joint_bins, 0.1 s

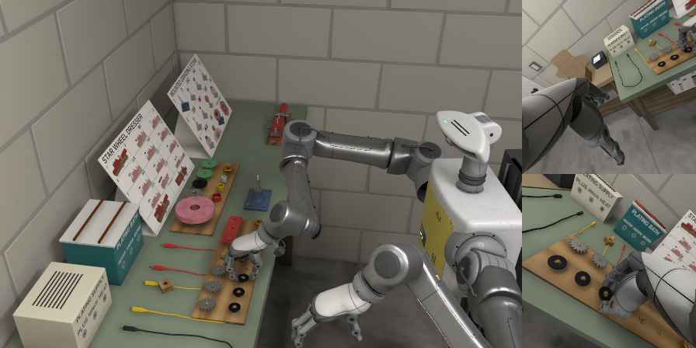R joints 93 33 -86 111 55 -88 110, 643 36 29, 3 0 -100, 98 -18 3, 27, tips 15 28 134, 26 71 136, 7 71 135, -11 43 72. L joints 18 89 21 138 89 -93 52, 461 403 201, 0 0 -100, -100 0 0, 104, tips 9 10 133, 25 -112 135, 7 -113 135, -11 -113 131. Torso joints 616. Base. Camera 610 1180 1083, -1 -85 -53, -100 2 0

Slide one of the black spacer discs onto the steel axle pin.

128 128 128 128 128 128 128 30 128 131 128 128 126 128 128 129 128 128 128 128 128 128 128 128 128 128 128 255 128 128 128 128 128 128 128 128 128 128 128 128 128 128 128 128
